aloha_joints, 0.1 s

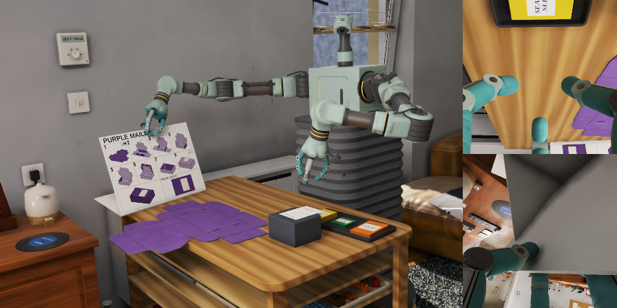R joints 88 42 -72 47 -108 74 54, 751 -388 1016, 59 28 -76, -31 94 11, 0, tips 0 -10 144, 4 5 141, -5 3 141. L joints 64 53 -61 111 -123 103 53, 460 215 886, 2 -34 -94, 84 51 -17, 50, tips 0 33 147, 29 -16 147, -29 -17 146. Torso joints 322. Base. Camera 1613 1405 1312, -56 -80 -20, -81 58 -6
[1.115, 0.931, -1.072, 1.933, -2.145, 1.795, 0.931, 0.35, 0.000, 0.033, 0.147, 0.029, -0.016, 0.147, -0.029, -0.017, 0.146, 1.535, 0.733, -1.252, 0.815, -1.877, 1.297, 0.944, 0.00, 0.000, -0.010, 0.144, 0.004, 0.005, 0.141, -0.005, 0.003, 0.141, 0.322, 0.000, 0.000, 0.000]

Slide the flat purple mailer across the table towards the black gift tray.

[1.116, 0.930, -1.073, 1.931, -2.145, 1.796, 0.930, 0.35, 0.000, 0.033, 0.147, 0.028, -0.016, 0.147, -0.028, -0.017, 0.147, 1.528, 0.690, -1.236, 0.605, -1.821, 1.312, 0.750, 0.15, 0.000, 0.013, 0.128, -0.018, -0.011, 0.120, 0.018, -0.010, 0.121, 0.322, 0.000, 0.000, 0.000]
